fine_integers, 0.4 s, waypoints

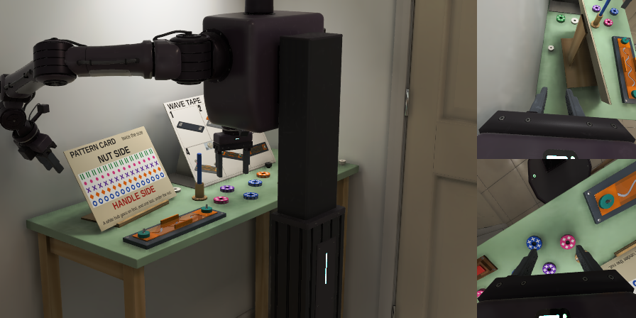R 310 -185 97, 0 1 -100, 36 93 1, 77. L 572 271 159, 2 -58 -81, -100 -5 0, 36. Base. Camera -1130 1413 732, 64 -72 -27, -75 -66 0
30951,-18485,9701,-5832,-30869,-97,7734,57229,27135,15867,19106,-18226,6129,3610,0,0,0

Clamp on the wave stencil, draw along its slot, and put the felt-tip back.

33467,-29638,10728,-4549,-31072,36,7734,57297,26503,9896,19115,-18231,6160,3610,-6,9,4
